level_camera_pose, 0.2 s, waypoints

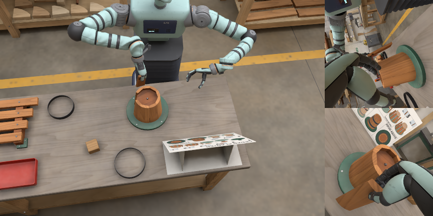R -51 1355 877, -7 99 15, 33 17 -93, 11, tips 12 26 104, 17 49 105, 3 50 105. L 235 1364 843, -46 57 -68, 85 8 -52, 61, tips 12 -3 104, 18 -77 105, 3 -76 105. Base. Camera 2381, 4 89 45, 100 -4 0
R487839469493599515533517407011t500500500i500500500m500500500 L559841461454557432585508448061t500500500i500500500m500500500 B500500500

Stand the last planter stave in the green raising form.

R482839467493599511546512412000t501518494i500490496m501494498 L559841461454557432585507449061
